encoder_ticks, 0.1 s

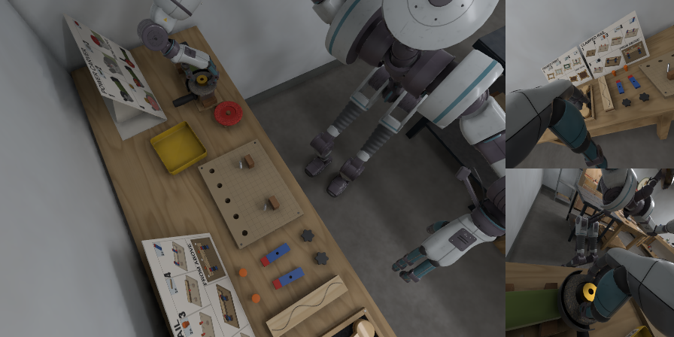R joints 7 129 -4 96 -24 85 40, 535 -524 977, -2 0 -100, -68 73 2, 49, tips 21 23 153, 34 93 154, 9 93 154. L joints 72 74 -4 133 77 -100 42, 550 381 1122, 0 0 -100, -100 0 0, 119, tips 21 14 152, 30 -130 154, 6 -130 154. Torso joints 358. Base. Camera 925 154 1868, -28 -27 -92, -72 69 1
2123,3520,2001,3140,1771,3016,2507,49,21,23,153,34,93,154,9,93,154,2867,2888,2006,3556,2928,910,2530,119,21,14,152,30,-130,154,6,-130,154,358,0,0,2048

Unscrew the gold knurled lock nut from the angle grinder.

2222,3494,1893,3170,1888,2873,2709,49,21,24,153,34,93,155,9,93,154,2867,2888,2006,3556,2928,909,2530,119,21,14,152,30,-130,154,6,-130,154,359,0,0,2048
